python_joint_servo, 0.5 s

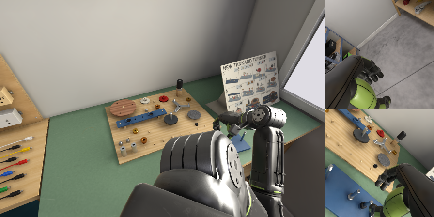R joints -34 3 107 121 64 -92 -30, -32 -573 93, 4 -6 -100, 71 -70 7, 37, tips 15 20 124, 24 73 125, 6 73 126, -10 40 66, -22 40 59. L joints -47 59 93 132 68 -109 41, 221 534 284, 1 0 -100, -71 -71 -1, 41, tips 15 -19 124, 21 -75 125, 4 -75 125, -13 -75 121, -28 -76 109. Torso joints 465. Base. Head -70 40. Camera 46 -78 594, 26 -72 -64, -94 -34 0
right.servo_j([-0.593, 0.059, 1.868, 2.106, 1.117, -1.606, -0.526])
right.gripper.move(0.037)
right.move_thumb(0.015, 0.020, 0.124)
right.move_index(0.024, 0.073, 0.125)
right.move_middle(0.006, 0.073, 0.126)
right.move_ring(-0.010, 0.040, 0.066)
right.move_little(-0.022, 0.040, 0.059)
left.servo_j([-0.827, 1.024, 1.616, 2.296, 1.183, -1.901, 0.716])
left.gripper.move(0.041)
left.move_thumb(0.015, -0.019, 0.124)
left.move_index(0.021, -0.075, 0.125)
left.move_middle(0.004, -0.075, 0.125)
left.move_ring(-0.013, -0.075, 0.121)
left.move_little(-0.028, -0.076, 0.109)
torso.move(0.465)
base.move(0.000, 0.000, 0.000)
head.move(-1.220, 0.698)

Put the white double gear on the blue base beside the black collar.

right.servo_j([-0.529, 0.378, 1.646, 1.892, 0.890, -1.546, -0.344])
right.gripper.move(0.038)
right.move_thumb(0.015, 0.021, 0.124)
right.move_index(0.023, 0.074, 0.125)
right.move_ring(-0.010, 0.041, 0.065)
right.move_little(-0.021, 0.040, 0.058)
left.servo_j([-0.827, 1.026, 1.619, 2.294, 1.185, -1.903, 0.716])
left.gripper.move(0.040)
left.move_ring(-0.012, -0.075, 0.121)
left.move_little(-0.028, -0.077, 0.109)
torso.move(0.464)
